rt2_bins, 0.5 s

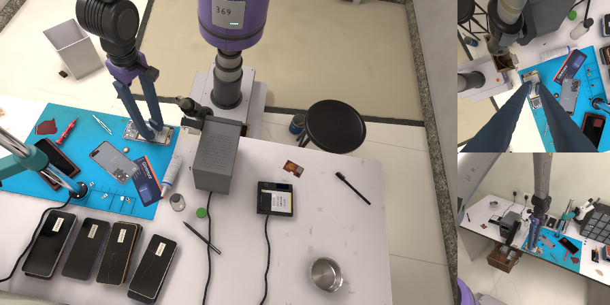R 614 -165 39, 0 0 -100, 90 -43 0, 13. Camera 1033 126 815, -44 -3 -90, -17 98 5

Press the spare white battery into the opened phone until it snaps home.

0 118 118 189 128 129 128 187
